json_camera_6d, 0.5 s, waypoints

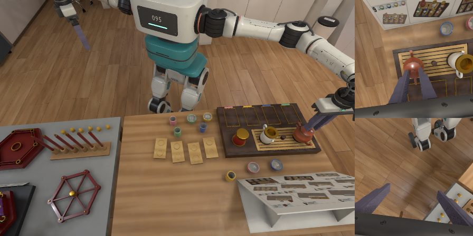R -459 -383 851, 4 55 83, 52 70 -49, 128. L 560 38 723, 4 56 83, -100 6 1, 25. Base. Camera 783, -3 -55 -83
{"right": {"position": [-0.459, -0.383, 0.851], "rotation": [0.856, -0.446, 0.261, 0.515, 0.703, -0.490], "gripper": 0.128}, "left": {"position": [0.560, 0.038, 0.723], "rotation": [0.044, 0.829, -0.558, -0.998, 0.060, 0.010], "gripper": 0.025}, "base": [0.000, 0.000, 0.000]}

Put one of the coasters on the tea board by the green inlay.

{"right": {"position": [-0.459, -0.383, 0.851], "rotation": [0.856, -0.446, 0.261, 0.515, 0.703, -0.490], "gripper": 0.128}, "left": {"position": [0.459, 0.030, 0.700], "rotation": [0.053, 0.830, -0.555, -0.998, 0.065, 0.002], "gripper": 0.063}, "base": [0.000, 0.000, 0.000]}
